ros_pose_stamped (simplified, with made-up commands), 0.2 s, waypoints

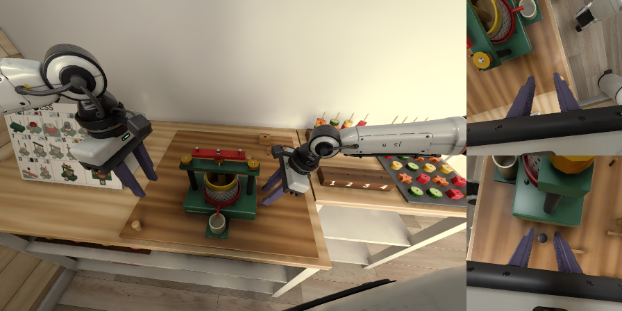R 419 -199 59, 13 35 -93, 95 -33 1, 39. L 439 130 204, -1 0 -100, -86 50 0, 39. Base. Head -14 45. Camera 149 -20 547, 69 -17 -71, -24 -97 0
right_pose: {position: {x: 0.4192, y: -0.1994, z: 0.0589}, orientation: {x: -0.799, y: -0.570, z: -0.158, w: 0.107}}
right_gripper: {position: 0.0395}
left_pose: {position: {x: 0.4393, y: 0.1303, z: 0.2036}, orientation: {x: 0.498, y: -0.867, z: 0.000, w: 0.004}}
left_gripper: {position: 0.0387}
base: {forward: 0.0000, left: 0.0000, turn_left: 0.000}
head: {pan: -0.243, tilt: 0.785}

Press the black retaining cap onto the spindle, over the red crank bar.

right_pose: {position: {x: 0.4187, y: -0.1993, z: 0.0554}, orientation: {x: -0.801, y: -0.570, z: -0.150, w: 0.106}}
left_pose: {position: {x: 0.4397, y: 0.1297, z: 0.2040}, orientation: {x: 0.494, y: -0.870, z: 0.000, w: 0.003}}
head: {pan: -0.240, tilt: 0.785}
